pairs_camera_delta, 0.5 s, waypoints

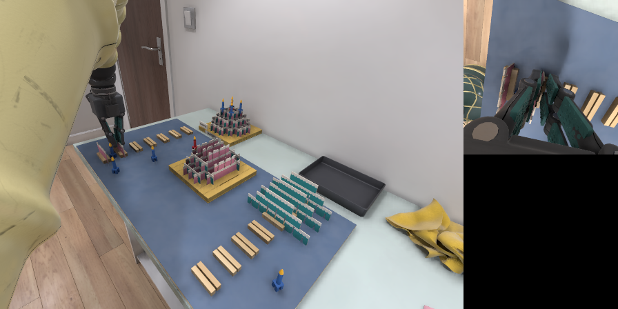R -381 -52 744, -6 85 52, 72 -33 61, 11. Camera 1229, 6 -85 -53

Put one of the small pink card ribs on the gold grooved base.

position x=-1 y=+0 z=+0 grip=-11
